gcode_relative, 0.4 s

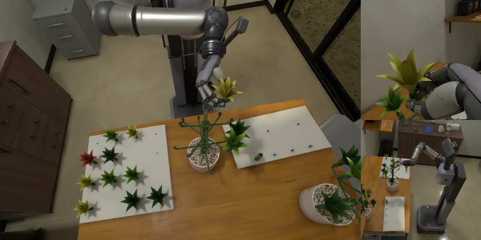R 583 1 421, 72 41 -56, 47 -88 -4, 6, tips 13 29 104, 20 46 105, 5 48 105, -8 36 47. Base. Camera 826 -106 807, -48 -1 -88, 13 99 -9

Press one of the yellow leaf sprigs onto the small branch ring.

G91 G1 X-0.1 Y-0.4 Z-0.1 A0.0 B0.0 C0.0 S0.0
